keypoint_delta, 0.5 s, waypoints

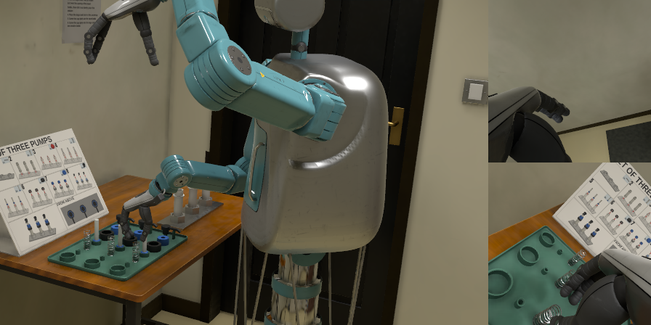R -245 681 1703, 0 100 0, -92 0 39, 27, tips 15 26 124, 21 67 125, 4 68 125. L -221 156 1294, 0 100 0, 99 0 11, 96, tips 15 12 123, 21 -106 124, 4 -106 125. Base. Camera 761, 2 26 97, 100 -7 0

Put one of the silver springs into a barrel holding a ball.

R501520500504500497496500501t500500500i500500500m500500500 L500500500 B500500500
